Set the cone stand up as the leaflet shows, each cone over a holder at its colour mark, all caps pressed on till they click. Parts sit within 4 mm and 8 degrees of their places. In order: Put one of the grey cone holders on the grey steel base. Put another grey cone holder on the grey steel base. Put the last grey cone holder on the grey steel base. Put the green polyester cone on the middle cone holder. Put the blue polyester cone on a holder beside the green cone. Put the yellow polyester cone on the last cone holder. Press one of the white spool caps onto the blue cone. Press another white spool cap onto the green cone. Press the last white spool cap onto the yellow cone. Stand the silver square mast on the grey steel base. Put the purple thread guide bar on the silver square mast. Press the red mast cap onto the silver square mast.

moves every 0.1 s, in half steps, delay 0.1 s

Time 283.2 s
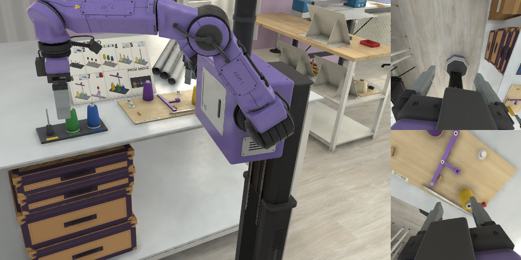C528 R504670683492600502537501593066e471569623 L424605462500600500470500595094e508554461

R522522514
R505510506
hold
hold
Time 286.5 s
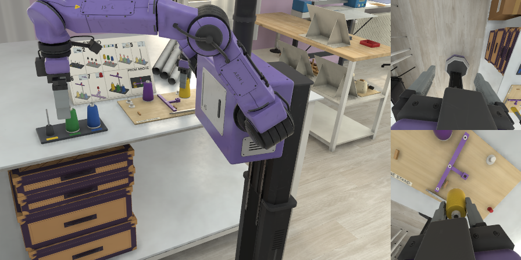C528 R493673676492600504536499593045e467566615 L424605462500600500470500595094e508554461

R390454438498496500500
R390452438498496500500e484484393
R390452436498496500500e490490396
R388452438498496502500e497492402
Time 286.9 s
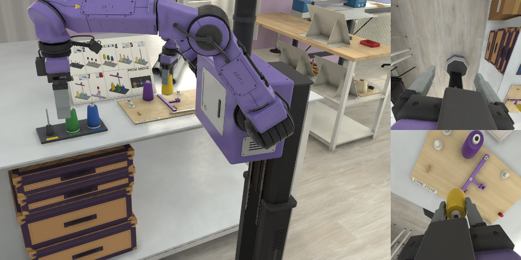C528 R473665665492600504533499594045e463562595 L424605463500600500470500595094e508554462

R388452438498496502500e502496409
R388452438498496502500e507498417
R388456438498496500500e508502427
R386460438500496500500e507504437
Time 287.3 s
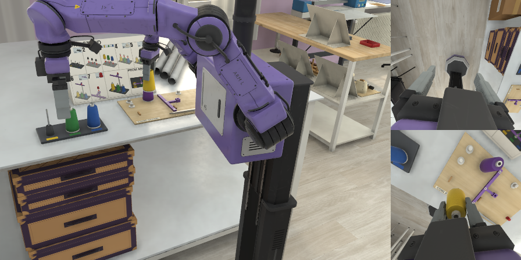C528 R453656653492600503531500595045e462562578 L424605462500600500470500595094e508554462

R384470436500496500500e504510447
R382480435498496502500e499514456
R382490435498496502500e494518464
R380498435498496502500e489522473
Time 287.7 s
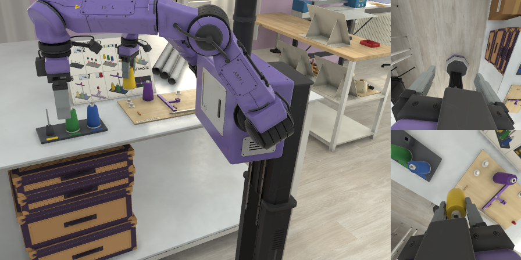C528 R433651641492600503529499596045e463564567 L424605462500600500470500595094e508554461

R380506435e484526480
R380508433500496502500e480528486
R380510433500496502500e477530491
R380510433498496502500e473534497
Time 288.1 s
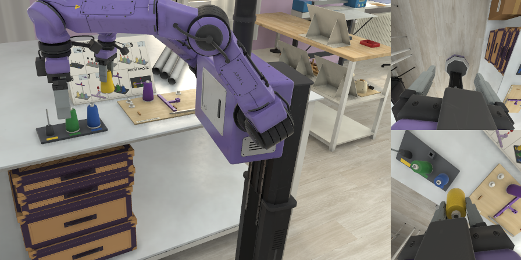C528 R412651629492600503527499596045e460568562 L424605462500600500470500595094e508554461

R382510435498496502500e470538503
R382510435498496502500e469540510
R380510435500496502500e468544516
R380510435500496502500e464548524
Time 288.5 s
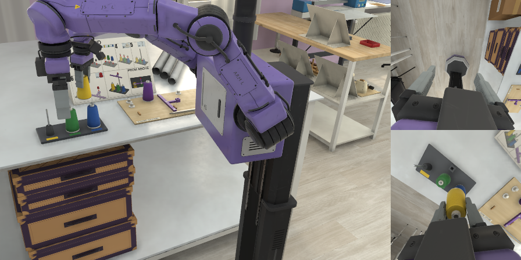C528 R391653617493600502524500597045e455575562 L424605462500600500470500595094e508554461

R382510435e461554532
R386510436498496504500e460560539
R406506448
R429504462
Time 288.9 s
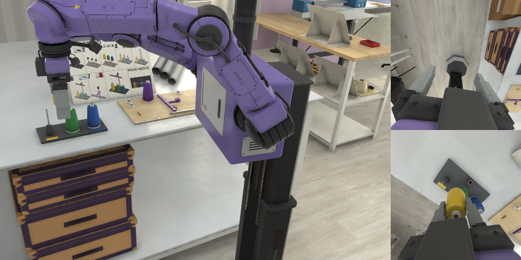C528 R370656605493600503522499598045e448585567 L424605462500600500470500595094e508554461

R460500480
R481498492
hold
hold
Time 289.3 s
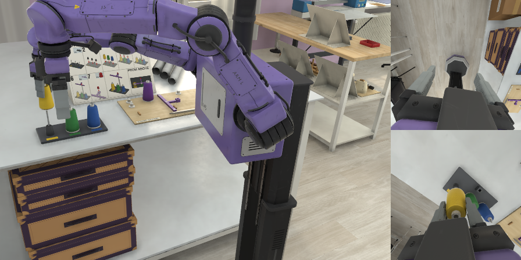C528 R361657600492600502521500598045e445591572 L424605462500600500470500595094e508554461

hold
R498520500
R498542500500500498500
R498568500
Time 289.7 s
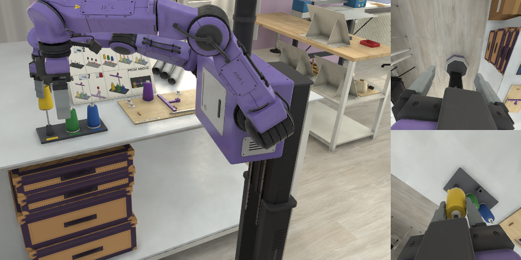C528 R360658600491600502521500598045e445592573 L424605462500600500470500595094e508554461

R498580500
R500584500
R502576500
R502560500
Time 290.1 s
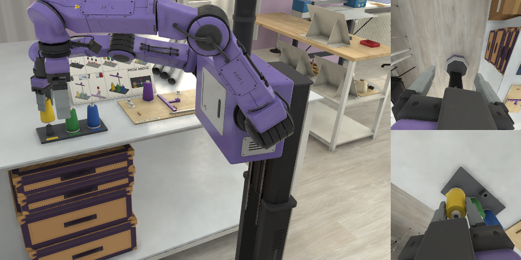C528 R360673600492600502521500598045e443598573 L424605462500600500470500595094e508554461

R500546500e498530496
R500538498
R500534500
R500532498
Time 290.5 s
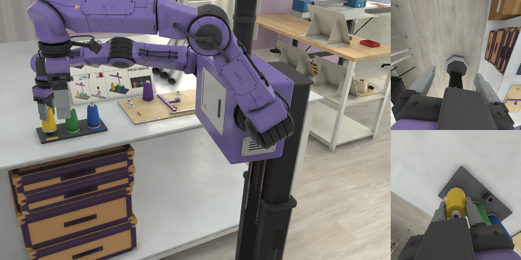C528 R360681600492600502521500598045e442604573 L424605462500600500470500595094e508554461

R500530500
R502520500
hold
hold
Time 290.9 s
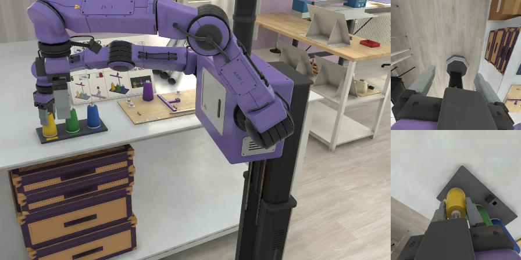C528 R360686600492600502521500598045e441607574 L424605462500600500470500595094e508554461

hold
R500500500502500500521
hold
hold
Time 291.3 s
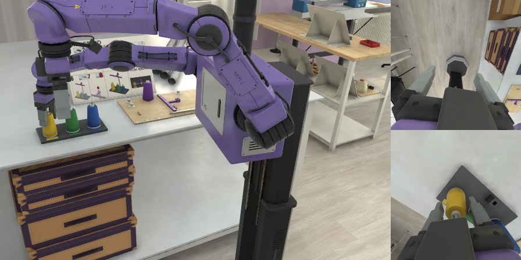C528 R360686600492600502521500598066e441607574 L424605462500600500470500595094e508554461

hold
R500482500
R500452500
R509420507
R525402521
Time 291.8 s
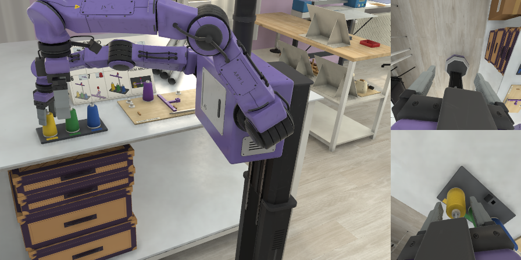C528 R360683600492600503521499598066e441605573 L424605462500600500470500595094e508554461

R547410543498502498495e520426484
R568436565498504498500
R584462581498506496491
R591476590500506496500
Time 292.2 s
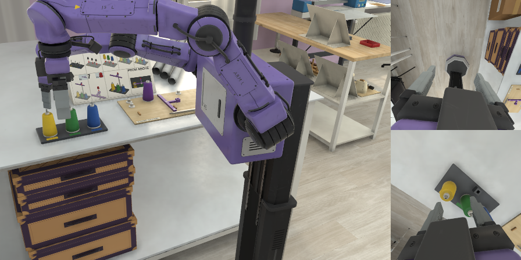C528 R367668606492600502522500598066e445592570 L424605462500600500470500595094e508554461

R595482592500506496489e517454506
R595482592500506496500e515462510
R595484590500508496496e512468517
R595490592500508496500e509472527
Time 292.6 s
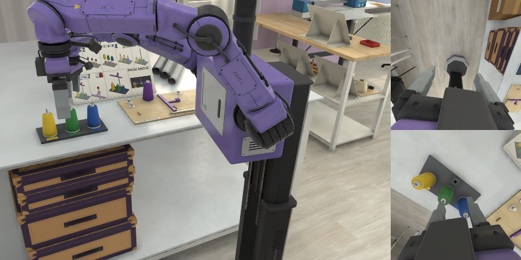C528 R383664623493600501526501597053e448583571 L424605463500600500470500595094e508554461

R595498594499506494496e506478534
R595506594499506494500e504484538
R595514592500506496497e501492542
R593522590500506496500e499498546
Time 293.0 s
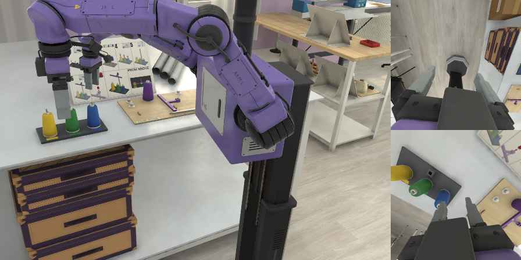C528 R400663640496600501530500596045e450579577 L424605462500600500470500595094e508554461

R592526588500506496496e498502553
R592528588500506496500e498506559
R592528588500508496496e499508563
R590528587e501510566
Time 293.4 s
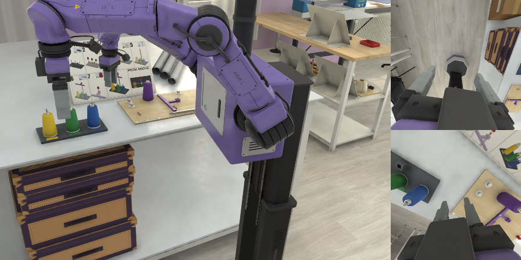C528 R416667656498600500533501594038e449578586 L424605462500600500470500595094e508554461

R579524578500506498500e503512562
R563520561500504498500
R541512540
R520506518
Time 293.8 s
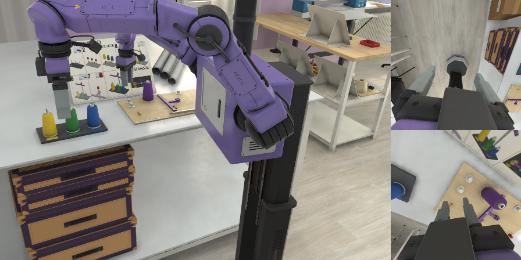C528 R431672671499600499537501593034e450580598 L424605463500600500470500595094e508555461

hold
hold
hold
hold
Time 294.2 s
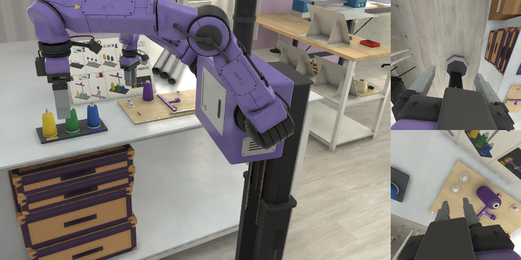C528 R433673673500600500537501593034e450581600 L424605462500600500470500595094e508555461

R500526500500502500500
R500554498
R500582498e483542514
R498590498502500500500
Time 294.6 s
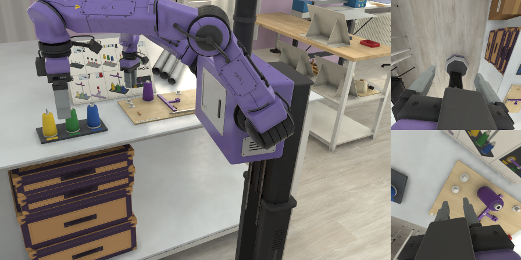C528 R433677673500600500538500593034e449583601 L424605462500600500470500595094e508555461

R498592500
R500586500
R502570500
R500552498
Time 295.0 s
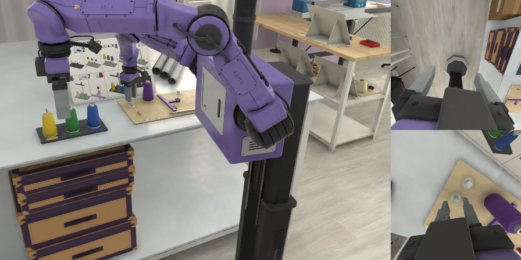C528 R433693673500600500538500593034e446591605 L424605462500600500470500595094e508554461

R500530498
hold
hold
R502498500500500500466
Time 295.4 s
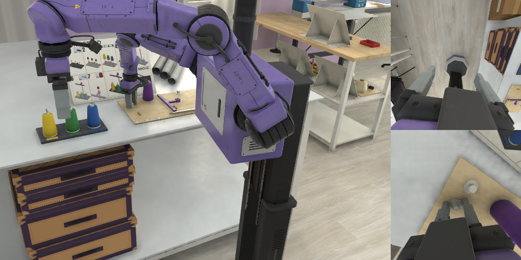C528 R433701673500600500538500593034e446595607 L424605463500600500470500595094e508554461

hold
hold
hold
hold
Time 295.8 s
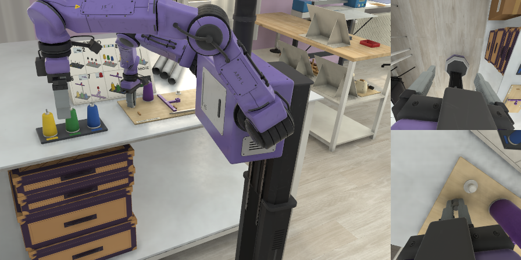C528 R433700673500600500538500593015e446595607 L424605462500600500470500595094e508554461

hold
R495474494e498490484
R490448485e499474470
R473436459
R458440432
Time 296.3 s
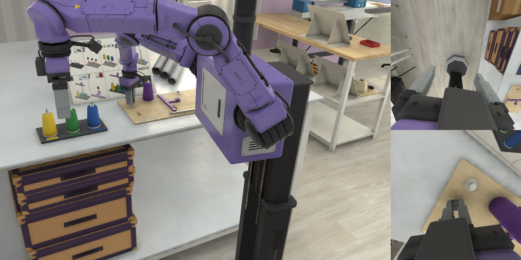C528 R432695671500600500538500593015e446593604 L424605463500600500470500595094e508554461

R446446415
R442450410
R441450408e505470421
R442452410e507474423
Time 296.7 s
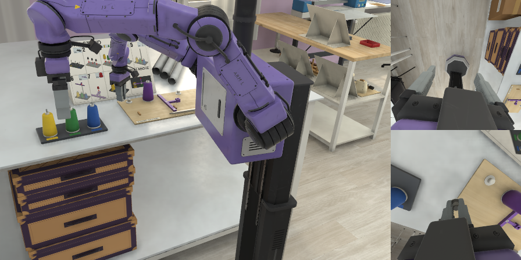C528 R423685656500600501538499593015e446585591 L424605462500600500470500595094e508554461

R442450410e512476426
R442450410e515478432
R441450408498500500500e517480436
R441450408e520482441
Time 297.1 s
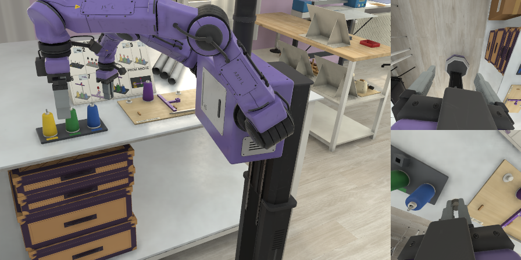C528 R412676640500600501538499593015e448581577 L424605462500600500470500595094e508554461

R444452410e520484447
R446458417e519488456
R461480440e509498471
R476506464
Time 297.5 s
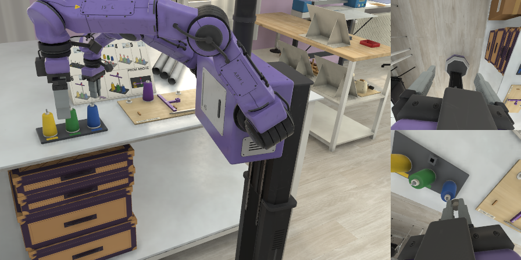C528 R402668624500600500538500593015e452578567 L424605462500600500470500595094e508555461

R490516487
R496512496
hold
hold
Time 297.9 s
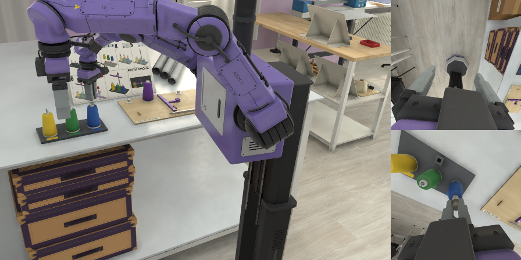C528 R400670621500600500538500593015e452579565 L424605463500600500470500595094e508554461

hold
hold
hold
R500504500
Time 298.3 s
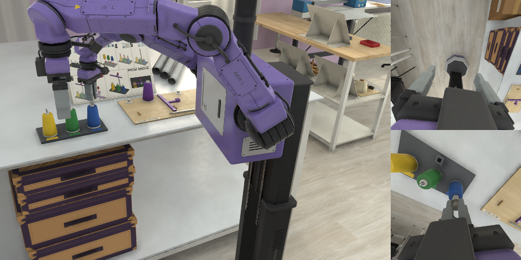C528 R400670621500600500538500593015e452579565 L424605462500600500470500595094e508554461

R500508500
R500510498
R500512498
R500512500
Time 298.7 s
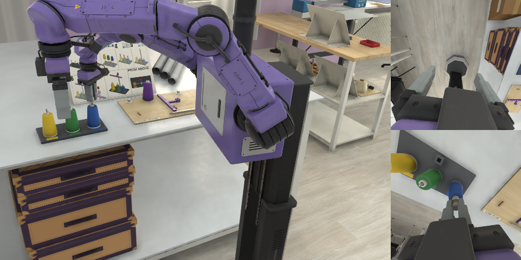C528 R400671621500600500538500593015e452579565 L424605462500600500470500595094e508554461

R500514500
R502514500
R502514500
R502512500
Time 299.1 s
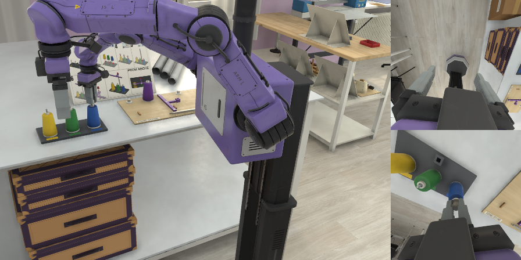C528 R400673621500600500538500593015e451580565 L424605462500600500470500595094e508554461

R502512500
hold
hold
R502506500
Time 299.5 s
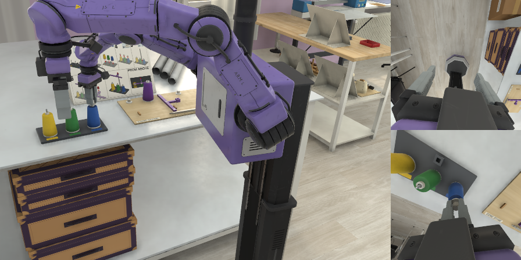C528 R400674621499600500538500593015e451581566 L424605462500600500470500595094e508554461

R502502500
R502500500
hold
hold
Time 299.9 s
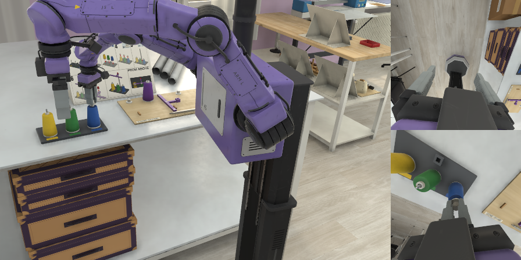C528 R400674621500600500538500593015e451581566 L424605462500600500470500595094e508555461

R502502500
R502506500
R502510500
R502516500
hold
R502516500
R502512500
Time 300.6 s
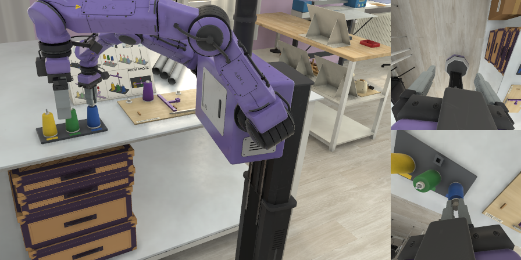C528 R400674621499600500538500593015e451581566 L424605462500600500470500595094e508554461

R502508500
R502502500
R502500500
R502498500
hold
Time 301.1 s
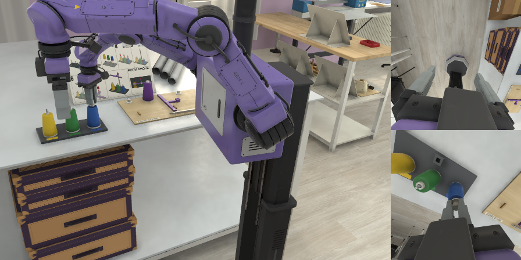C528 R400674621500600500538500593015e451581566 L424605462500600500470500595094e508555461

hold
R502498500500498500518
Re499506492
hold
hold
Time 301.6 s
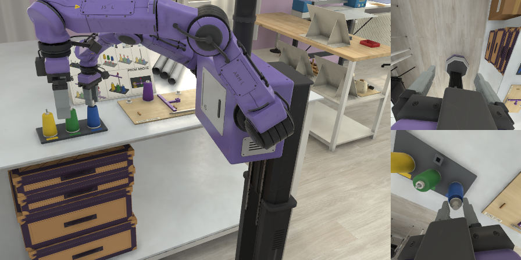C528 R400674621500600500537500593033e451581566 L424605462500600500470500595094e508554461

R502494502
R509472509
R523456524
R550466551
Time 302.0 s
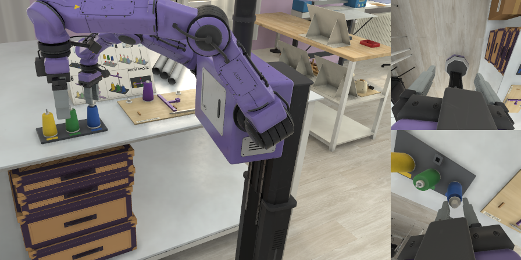C528 R401671622500600500537500593033e451580565 L424605462500600500470500595094e508554461

R571486577
R585502591e499486542
R587506593e497490545
R587506593e496494551
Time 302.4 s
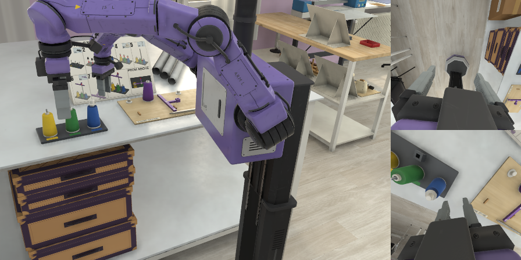C528 R413669635500600500537500593033e453575571 L424605462500600500470500595094e508555461

R587504591e497492559
R587504591e499494563
R589504593e500498568
R587506593e502502572
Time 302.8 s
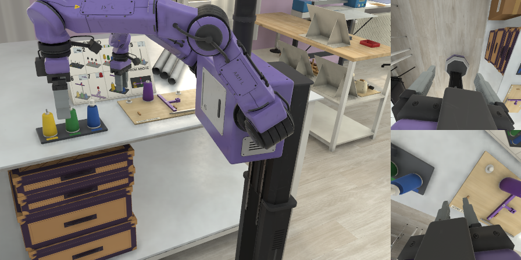C528 R429669652500600500537500593033e452574581 L424605462500600500470500595094e508554461

R587506593e504504576
R587506593e509504578
R587504593e511508581
R587504593e515512583
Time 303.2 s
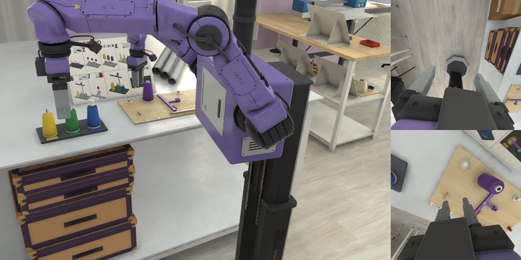C528 R444671669500600500537501593033e453574595 L424605462500600500470500595094e508554461

R589504593e519514584
R587504593e525516584
R587504593e530520585
R587506591e534526585
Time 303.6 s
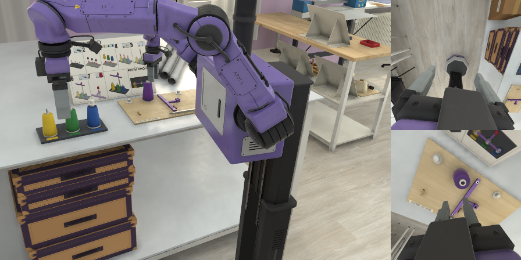C528 R460671687500600500537501593033e456577611 L424605462500600500470500595094e508554461

R587506591e540528584
R587504593e546532583
R585508591e550538583
R580524588
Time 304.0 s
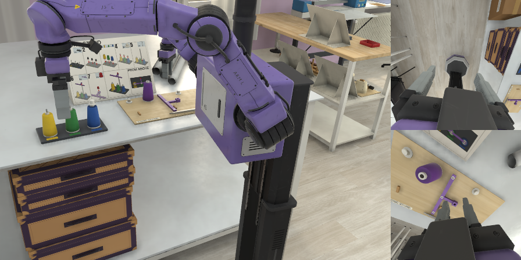C528 R476672704500600499537501593033e463582627 L424605462500600500470500595094e508554461

R569546577
R546576551
R523594528
R507588509
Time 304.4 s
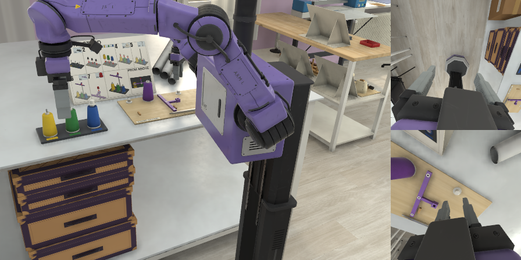C528 R487682716500600499537501593033e472591640 L424604463500600500470500595094e508554461

R500564502
R498534500
hold
hold
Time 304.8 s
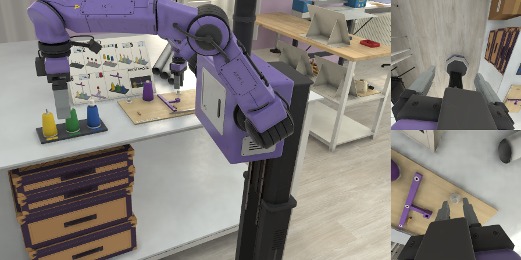C528 R487693717500600500537500593033e475597644 L424605462500600500470500595094e508554461

hold
R498516496500502500500
R496534496
R498540496
R498534498
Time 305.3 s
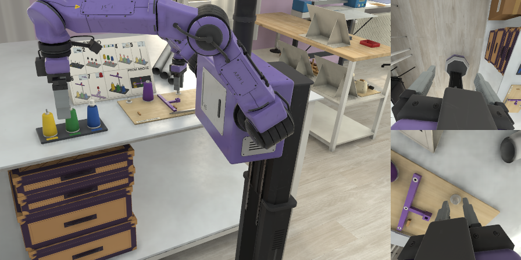C528 R487696716500600500538500593033e475599645 L424605462500600500470500595094e508554461

R500520498
R500508500
hold
R500498500500500500467
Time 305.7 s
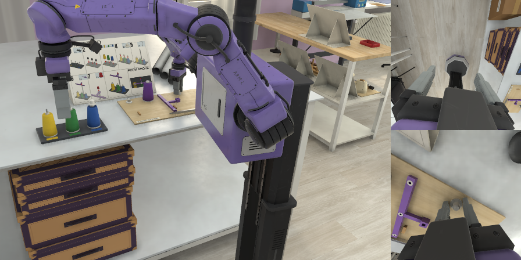C528 R487700716500600500538500593033e476601646 L424605463500600500470500595094e508554461

hold
R500500500
hold
hold
